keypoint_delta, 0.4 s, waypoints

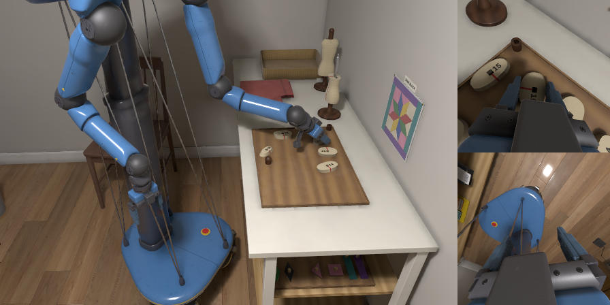R -322 951 956, 0 100 0, -70 0 -72, 94. L 374 855 1289, 60 71 37, 52 0 -85, 53. Base. Camera 1683, -1 58 81, 100 3 0

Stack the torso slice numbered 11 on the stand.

R500500500 L508455506496501513495501502 B500500500
